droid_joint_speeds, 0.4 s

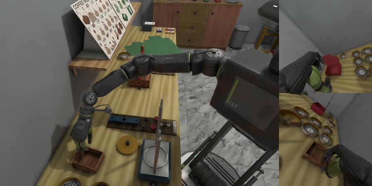R joints 75 49 -88 55 117 -46 -47, 622 -351 63, 3 4 -100, 78 62 5, 20, tips 15 29 125, 23 64 125, 6 64 125, -10 40 66, -22 40 59. L joints 103 64 -66 121 71 -73 45, 488 212 423, 40 -11 -91, -88 24 -41, 33, tips 15 -14 108, 16 -79 110, 6 -44 74, -10 -40 66, -22 -39 60. Torso joints 358. Base. Camera 653 142 760, -41 -63 -66, -84 54 0

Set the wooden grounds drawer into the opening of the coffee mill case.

[-0.14, -0.07, 0.06, -0.12, 0.03, 0.06, -0.12, 0.79, 0.000, 0.000, 0.000, 0.000, 0.000, 0.000, 0.000, 0.000, 0.000, 0.000, 0.000, 0.000, 0.000, 0.000, 0.000, 0.00, 0.00, 0.00, 0.00, 0.00, 0.00, 0.00, 0.66, 0.000, 0.000, 0.000, 0.000, 0.000, 0.000, 0.000, 0.000, 0.000, 0.000, 0.000, 0.000, 0.000, 0.000, 0.000, 0.000, 0.000, 0.000, 0.000]
